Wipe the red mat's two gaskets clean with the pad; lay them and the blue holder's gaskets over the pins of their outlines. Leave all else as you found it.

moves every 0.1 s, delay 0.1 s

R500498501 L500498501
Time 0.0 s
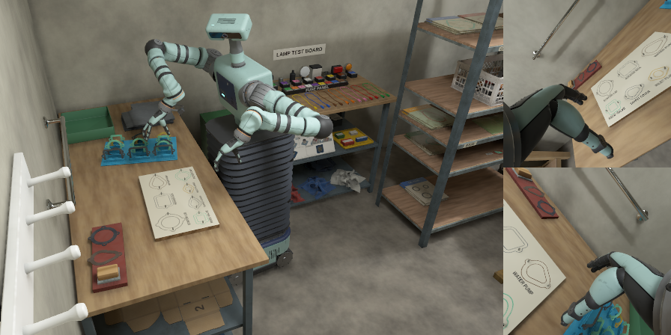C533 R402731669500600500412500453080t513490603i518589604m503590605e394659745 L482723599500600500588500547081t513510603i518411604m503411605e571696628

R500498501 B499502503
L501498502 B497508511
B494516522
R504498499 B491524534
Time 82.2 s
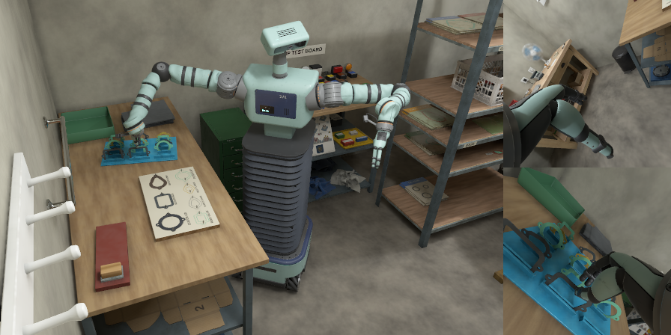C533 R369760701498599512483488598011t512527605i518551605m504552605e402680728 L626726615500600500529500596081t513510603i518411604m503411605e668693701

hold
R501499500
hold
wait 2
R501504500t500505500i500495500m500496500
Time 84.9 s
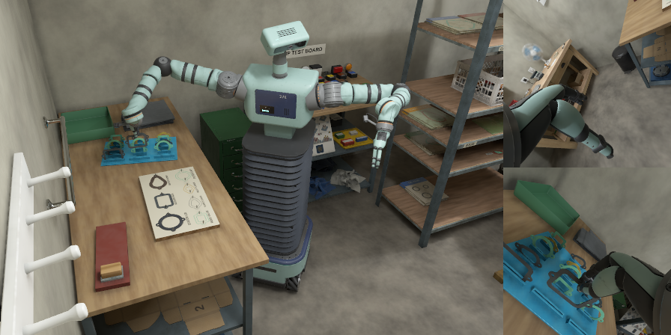C533 R369747700498599512483488598000t513535604i518544606m504546605e404675732 L626726615500600500529500596081t513510603i518411604m503411605e668693701

R517502475492511504500
R519502473491514505500
R519502473490515505500
R519503473490514505500
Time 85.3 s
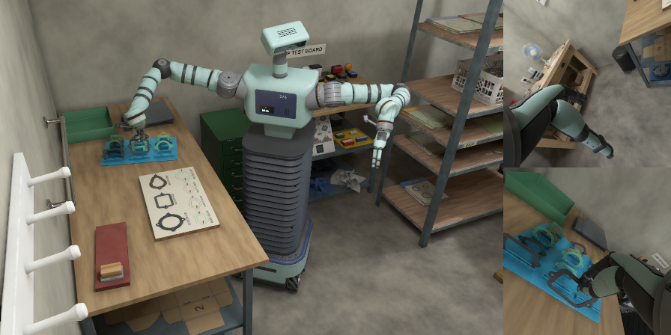C533 R377748688492600501503499600000t513535604i518544606m504546604e403677727 L626726615500600500529500596081t513510603i518411604m503411605e668693701

R520503473490514505500
R520502472490514505500
R520502472490514505500
R520503472490514505500
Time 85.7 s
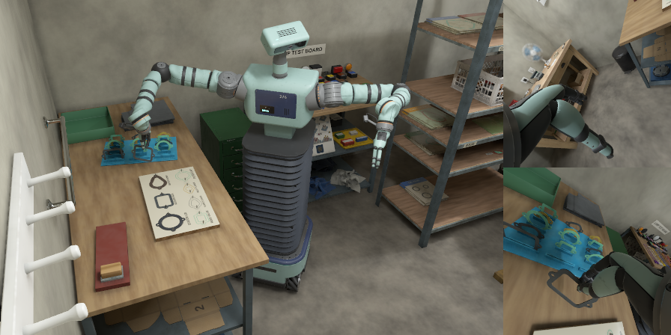C533 R385750675482598489523515596000t513535604i518544606m504546604e402680722 L626726615500600500529500596081t513510603i518411604m503411605e668693701

R520503472490514505500
R519502472490514505500
R519502472489514505500
R520503472489514505500
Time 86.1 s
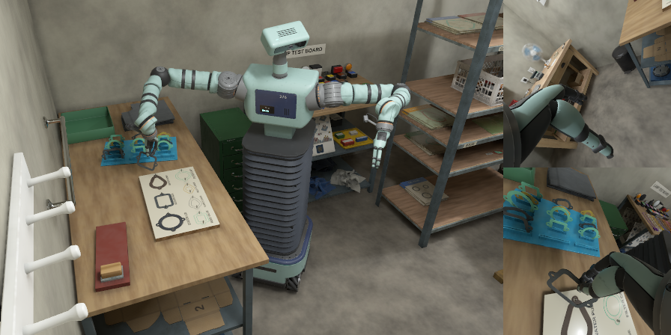C533 R393752661471594480541531586000t513535604i518544606m504546604e402683716 L626726615500600500529500596081t513510603i518411604m503411605e668693701

R520503472490514506500e501508485
R520503472490514506500e502507483
R520503472490514505500
R519503472490514505500
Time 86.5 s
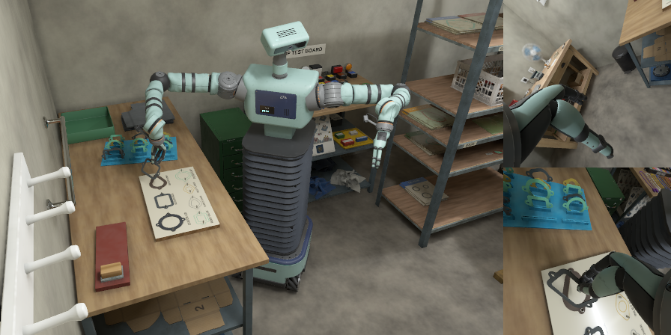C533 R401753648457587474554547569000t513535604i518544606m504546605e402687709 L626726615500600500529500596081t513510603i518411604m503411605e668693701

R519503472490514505500
R520503472490514505500
R520503471489514505500
R519503471490514505500
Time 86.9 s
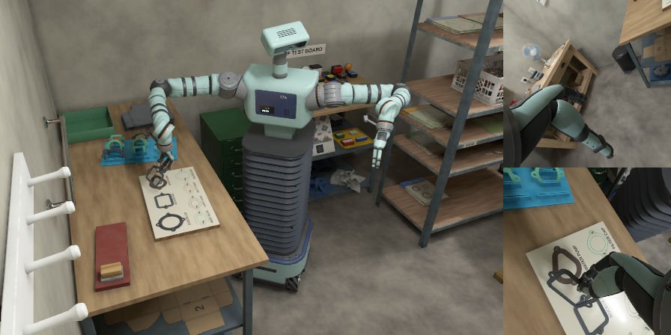C533 R408755636446580473562559552000t513535604i518544606m504546605e404691702 L626726615500600500529500596081t513510603i518411604m503411605e668693701

R519504472490514505500
R518506474490513505500
R516510478492511504500
R513514481493509503500
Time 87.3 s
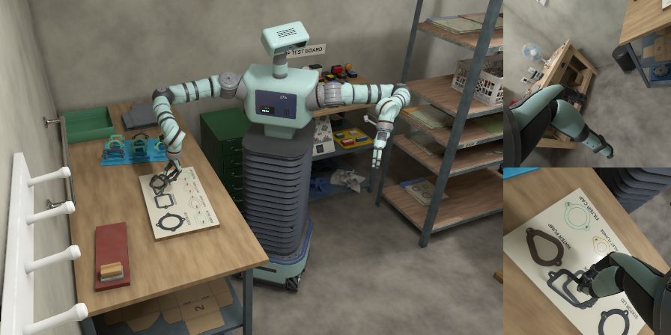C533 R416758622433570475565571526000t513535604i518544606m504546605e409699690 L626726615500600500529500596081t513510603i518411604m503411605e668693701

R509516488496505502500
R504514494498502501500
R501508499
R500502501
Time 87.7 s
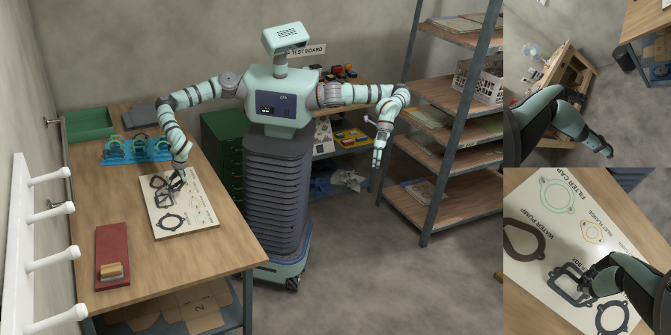C533 R419764617429567477565574518000t513535604i518544606m504546605e411703686 L626726615500600500529500596081t513510603i518411604m503411605e668693701

Rt501512495m500497499
hold
hold
hold
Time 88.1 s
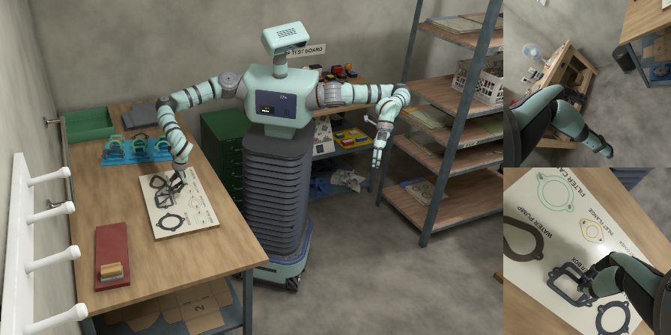C533 R419765617430567477565574518000t512535604i518544606m503546605e411703686 L626726615500600500529500596081t513510603i518411604m503411605e668693701

hold
R499498502
hold
hold
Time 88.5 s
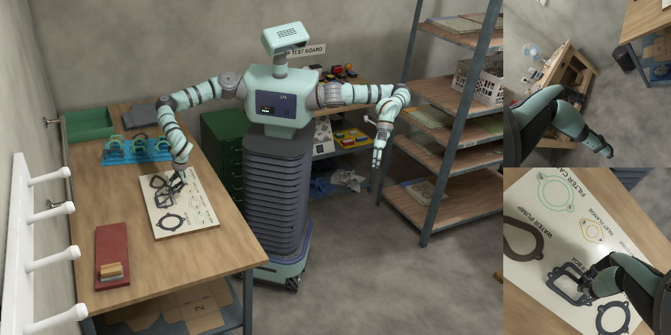C533 R419765617430567477565574518000t512535604i518544606m503546605e411703686 L626726615500600500529500596081t513510603i518411604m503411605e668693701

hold
R501506500499499500500
R502512500497497499500
R503513501
